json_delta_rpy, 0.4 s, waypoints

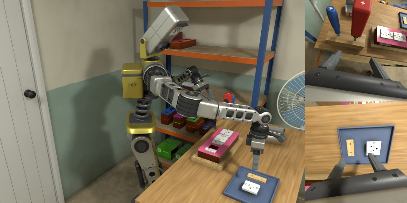R 437 -510 104, 3 -2 -100, -48 -88 0, 70. L 397 71 163, 46 -42 -79, -68 -74 0, 86. Base. Camera -46 -1368 715, 6 93 -36, 100 -7 -1

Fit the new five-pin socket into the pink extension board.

{"right": {"position": {"x": -37.6, "y": -51.5, "z": -16.0}, "rotation": {"roll": 1.1, "pitch": 1.8, "yaw": -9.2}}, "left": {"position": {"x": 0.1, "y": 0.0, "z": 0.2}}, "base": {"forward": -0.2, "left": -0.1, "turn_left": 0.0}}
